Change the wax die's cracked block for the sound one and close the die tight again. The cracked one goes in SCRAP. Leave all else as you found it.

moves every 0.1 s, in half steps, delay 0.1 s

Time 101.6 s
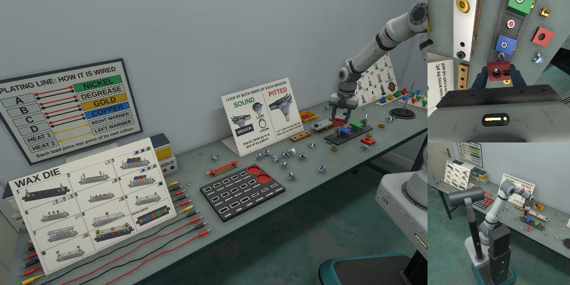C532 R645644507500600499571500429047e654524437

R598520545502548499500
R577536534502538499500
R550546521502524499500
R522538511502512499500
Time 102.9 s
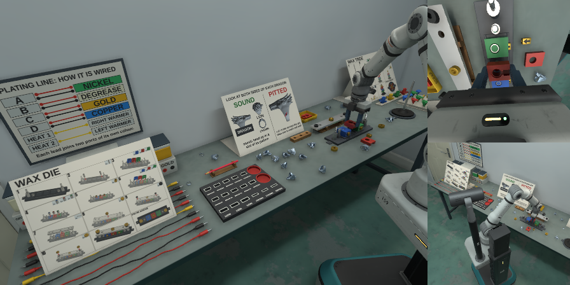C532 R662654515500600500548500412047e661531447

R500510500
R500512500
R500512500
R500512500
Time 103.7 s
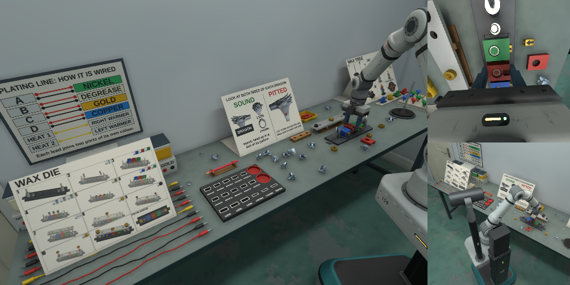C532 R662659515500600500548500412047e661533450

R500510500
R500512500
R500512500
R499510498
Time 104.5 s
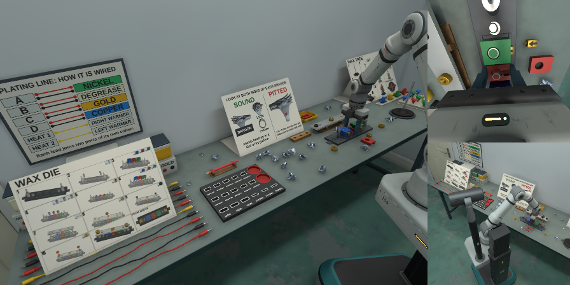C532 R662663515500600500548500412048e661535452

hold
R501500502
hold
hold
hold
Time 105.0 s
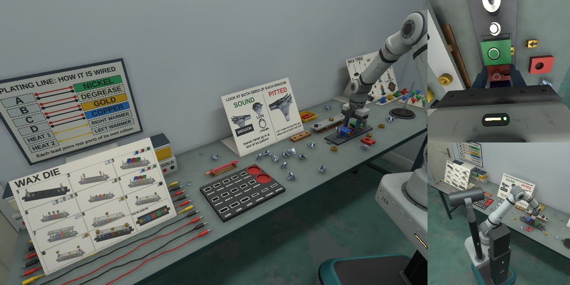C532 R662663515500600500548500412047e661535452

hold
hold
R500500500500500500510
R500500500500500500506
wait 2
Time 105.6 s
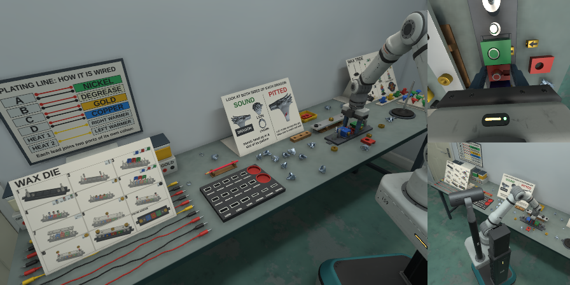C532 R662663515500600500548500412053e661535452

R500484500
R500454500
R508434494500480500500
R522436486500444500500
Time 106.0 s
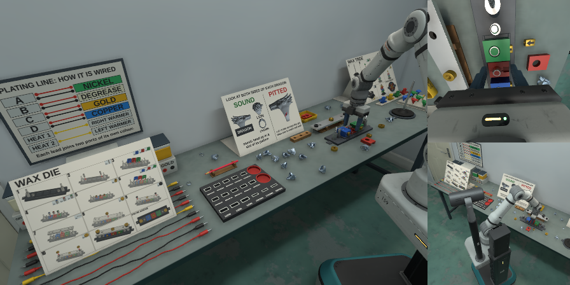C532 R663655515500600500552500414053e662531448

R536452479499414498472
R542466478499398498500
R545478474500392500500
R545486474500390500500
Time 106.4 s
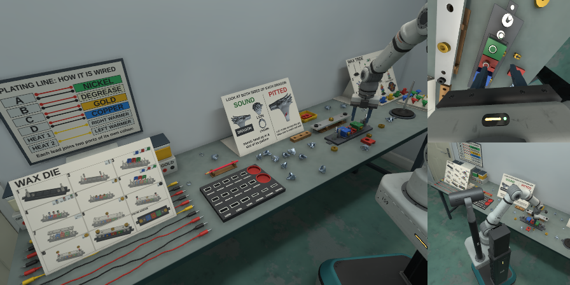C532 R671648510500600500594500465041e665526441

R545502474499390498500
R543526475499392498500
R537554480499412498500
R525572487500444500500
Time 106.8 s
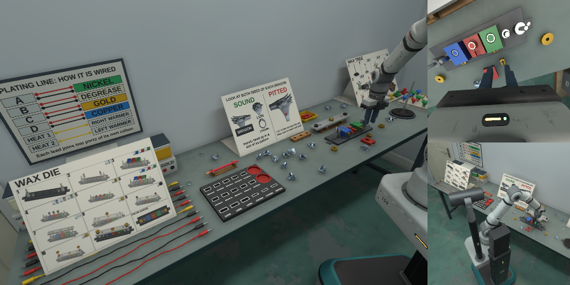C532 R680652506500600500593500536025e670527441

R511568494500472500500
R504544498
R500520500
hold
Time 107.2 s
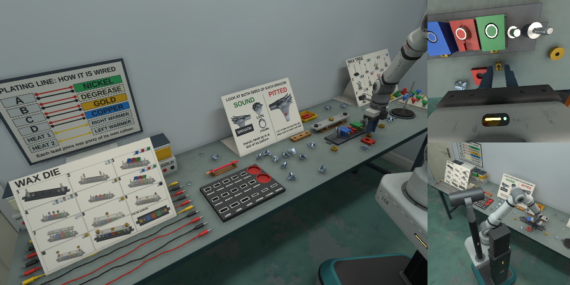C532 R681662505500600500588500548025e671531447

hold
hold
hold
R502510499
R501520497
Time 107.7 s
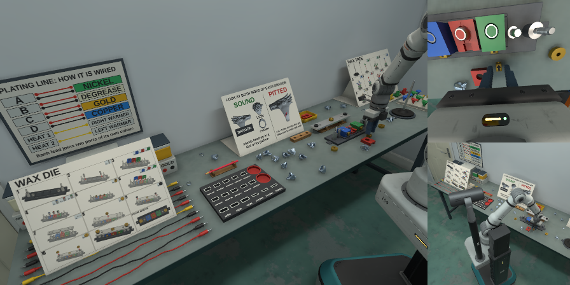C532 R681663505500600500588500547025e671531447

R501520497
R500512500
hold
hold
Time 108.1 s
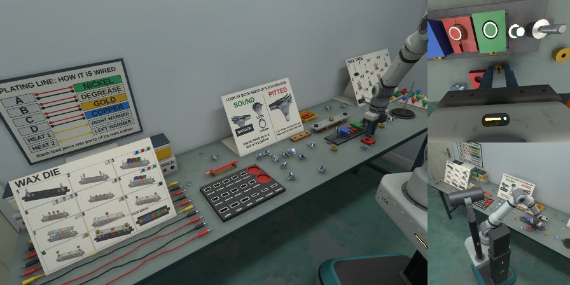C532 R682666505500600500588500547025e672533449

R500498500500500500481
hold
R500500500
hold
hold
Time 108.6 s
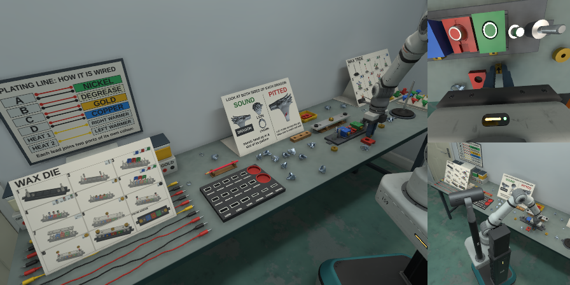C532 R682666505500600500588500547013e672533449

hold
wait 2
R500492500
R500480500
R497456499
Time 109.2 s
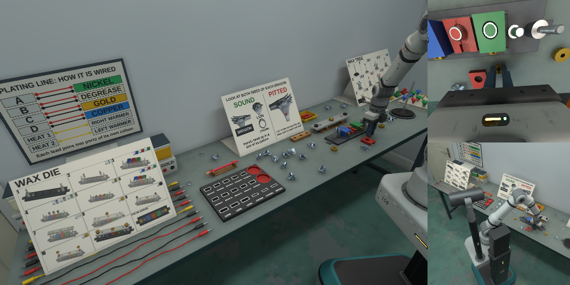C532 R682664505500600500588500547013e672532447

R494434501
R480416506
R465420511
R440452520
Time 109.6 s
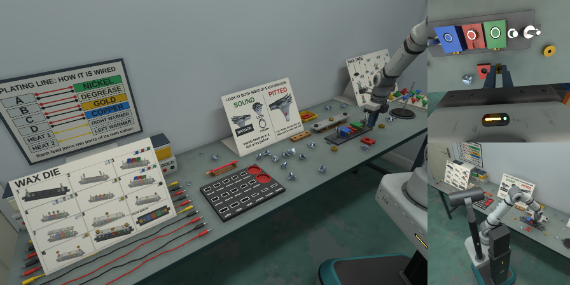C532 R678649506500600500588500547013e668525439

R423492525
R430524521
R454538515
R479542507
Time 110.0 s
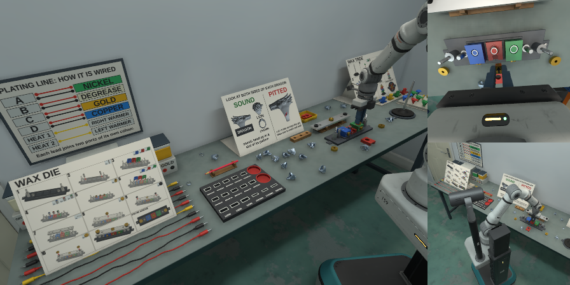C532 R665651509500600500588500547013e662527443

R493536504
R497522499
R500508500
hold
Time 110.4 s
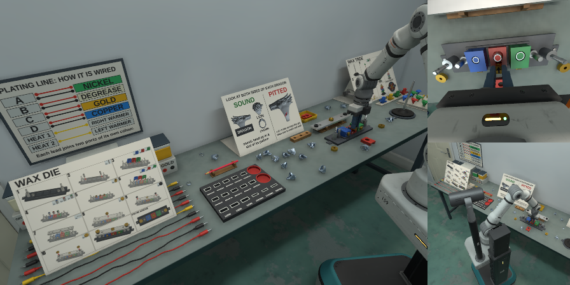C532 R664656510500600500588500547013e662530446

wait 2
R500502500500498500500
R500508500
R500512500
R500512500
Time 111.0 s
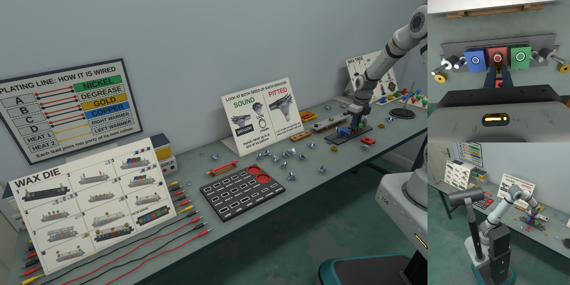C532 R664657510500600500588500548013e662530447

R500510500
R500510500
R500512500
hold
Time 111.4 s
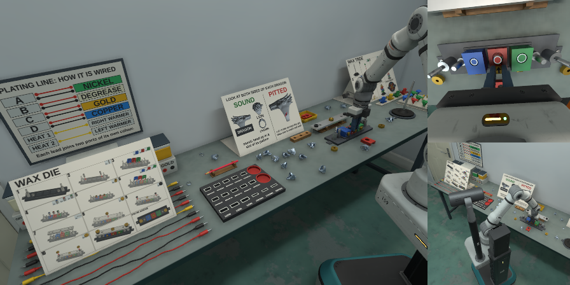C532 R664660510500600500588500548013e662531448

R500500500
hold
hold
hold
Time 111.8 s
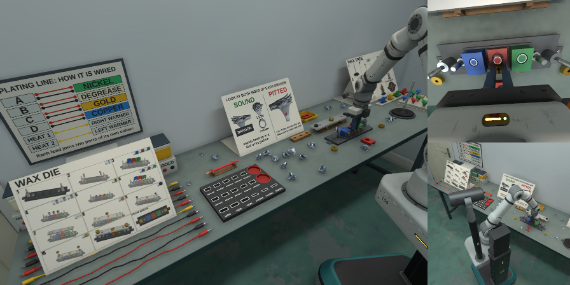C532 R664660510500600500588500548013e662531448

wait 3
R498500501
hold
R498500501500500500510
R500500500500500500507
hold
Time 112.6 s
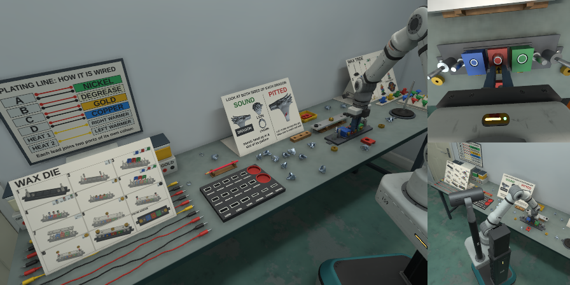C532 R664660510500600500588500548016e662531448

hold
R500496500
R500480500
R502464499500494500500
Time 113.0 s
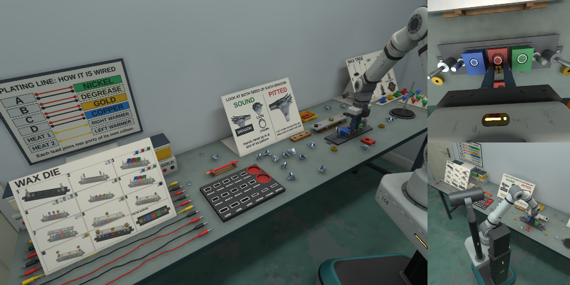C532 R664658510500600500588500548020e662531447

R507460487500466500500
R511470474500436500540
R515484465500418500540
R518498461499410498540
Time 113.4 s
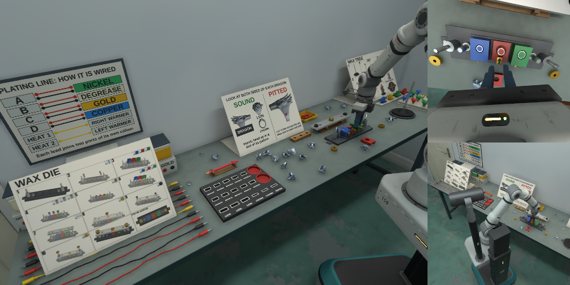C532 R666652506500600500564500577029e663526441

R519506463499406498533
R517508464500404500500
R518510461500404500500
R518514461499406498500
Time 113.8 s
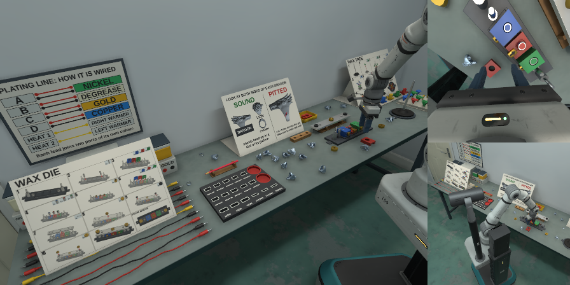C532 R670654498500600500502500600062e665524437

R515524465499414498500
R512532471498428501500
R509538482498456501500
R503536494500482500500
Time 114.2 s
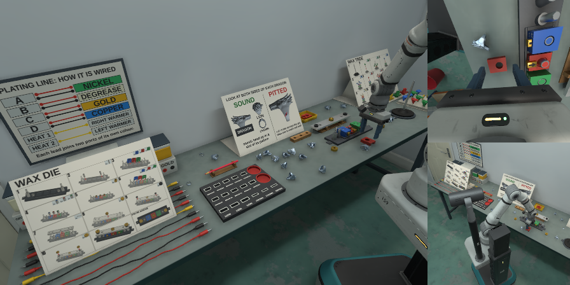C532 R672660492500600499454500589062e667525439

R500522500
R500508500
hold
hold
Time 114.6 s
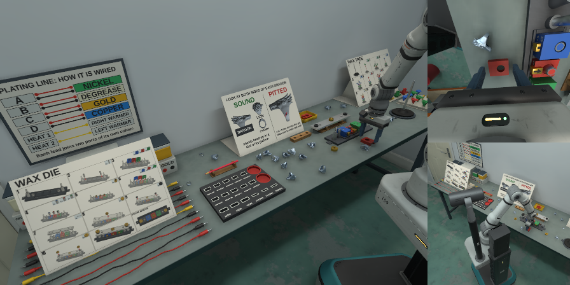C532 R673663492500600500452500588062e667526441

R500510500
R500520500
R500520500
R500510500
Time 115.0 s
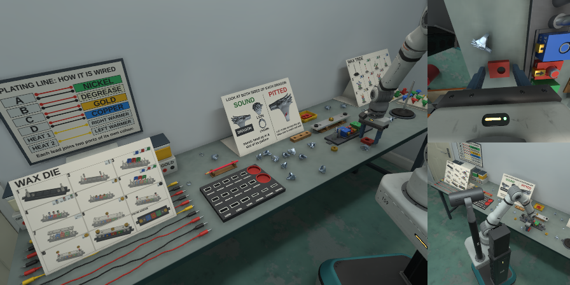C532 R673666492500600500452500588062e667528443

hold
hold
R500500500500502500479
hold
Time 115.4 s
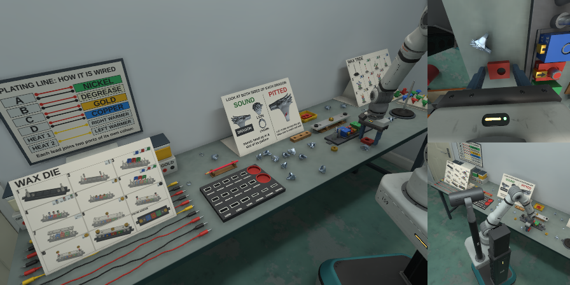C532 R673666492500600500453500588058e667528443

R500500500500500500500
hold
hold
hold
R500492500
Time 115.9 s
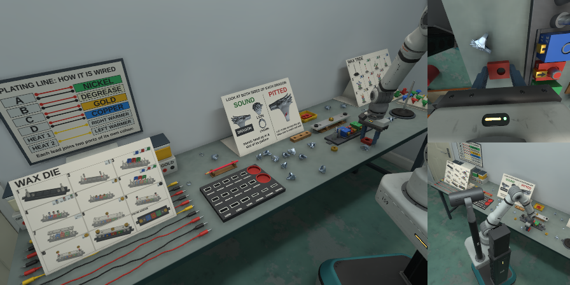C532 R673666492500600500453500588047e667528443

R499482503
R494460510
R489442522
R478436543
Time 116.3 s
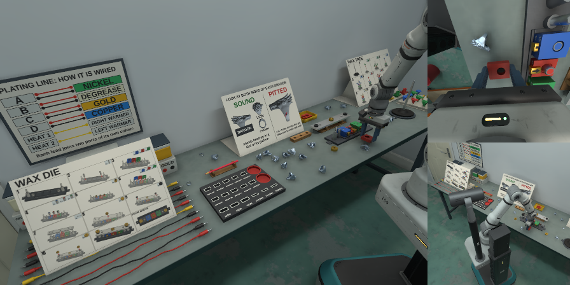C532 R672659494500600500453500588047e666525439

R467444562
R459460576
R459474576
R465498563
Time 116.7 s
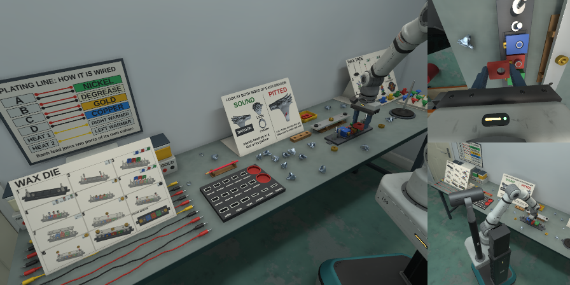C532 R664650508500600499453501588047e662526441

R477516546
R488520524
R496512509
R500504500
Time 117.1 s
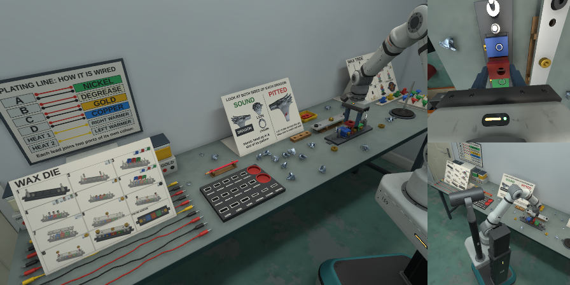C532 R661653514500600500453500588047e660530446

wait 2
R500500500
hold
R500504500
R500508500
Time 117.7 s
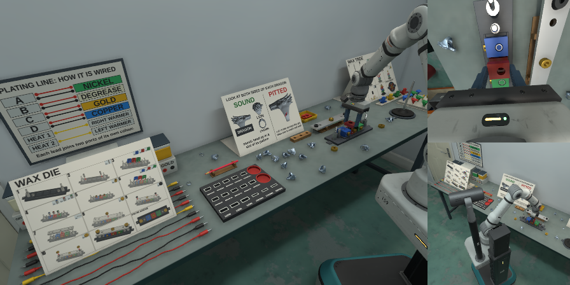C532 R661653514500600500453500588047e660530447

R500512500
R500512500
R500510500
R500510500
